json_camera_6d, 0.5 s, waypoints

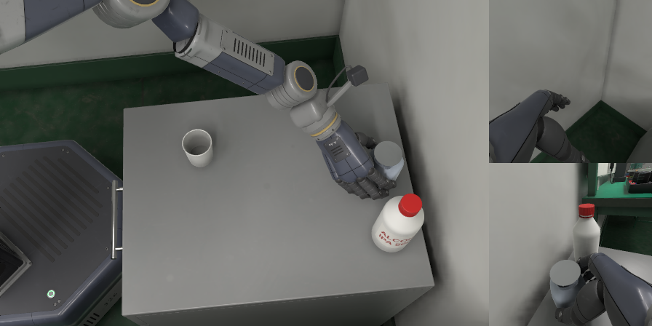R 249 5 975, 68 18 71, 20 89 -42, 62, tips 15 9 125, 21 85 126, 4 87 125, -13 81 122, -28 82 110. L -335 -375 933, 52 46 72, -29 89 -36, 96, tips 15 12 123, 21 -106 124, 4 -106 125, -13 -107 122, -28 -104 102. Camera 952, -5 -41 -91
{"right": {"position": [0.249, 0.005, 0.975], "rotation": [0.705, -0.424, -0.568, 0.197, 0.887, -0.417], "gripper": 0.062, "thumb": [0.015, 0.009, 0.125], "index": [0.021, 0.085, 0.126], "middle": [0.004, 0.087, 0.125], "ring": [-0.013, 0.081, 0.122], "little": [-0.028, 0.082, 0.110]}, "left": {"position": [-0.335, -0.375, 0.933], "rotation": [0.806, 0.020, -0.592, -0.289, 0.886, -0.363], "gripper": 0.096, "thumb": [0.015, 0.012, 0.123], "index": [0.021, -0.106, 0.124], "middle": [0.004, -0.106, 0.125], "ring": [-0.013, -0.107, 0.122], "little": [-0.028, -0.104, 0.102]}}

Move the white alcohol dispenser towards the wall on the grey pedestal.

{"right": {"position": [0.249, 0.006, 0.975], "rotation": [0.706, -0.423, -0.568, 0.197, 0.887, -0.417], "gripper": 0.076, "thumb": [0.015, 0.000, 0.125], "index": [0.021, 0.094, 0.126], "middle": [0.004, 0.096, 0.125], "ring": [-0.013, 0.093, 0.122], "little": [-0.028, 0.092, 0.108]}, "left": {"position": [-0.335, -0.375, 0.933], "rotation": [0.805, 0.019, -0.593, -0.289, 0.886, -0.363], "gripper": 0.096, "thumb": [0.015, 0.012, 0.123], "index": [0.021, -0.106, 0.124], "middle": [0.004, -0.106, 0.125], "ring": [-0.013, -0.107, 0.122], "little": [-0.028, -0.104, 0.102]}}
